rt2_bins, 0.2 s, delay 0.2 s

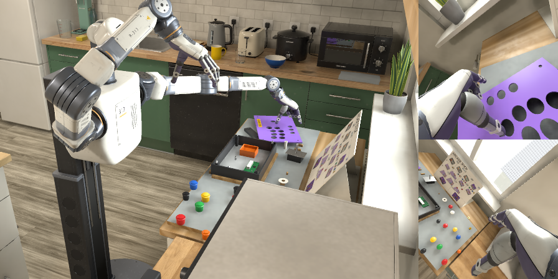R 420 -120 519, 0 0 -100, 97 26 0, 96, tips 15 -12 123, 21 106 124, 4 106 125, -13 107 122, -28 104 102. L 628 704 73, 1 0 -100, -94 -34 -1, 72, tips 15 12 123, 15 -106 124, 6 -44 75, -10 -40 66, -21 -39 59. Camera 795 -1181 897, -26 85 -45, 95 31 2

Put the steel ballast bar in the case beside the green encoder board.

0 128 128 128 128 128 128 0 128 128 128 128 128 128 128 128 128 128 128 128 128 128 128 105 122 131 119 122 140 124 128 129 127 128 131 128 128 128 128 128 128 128 128 128 128
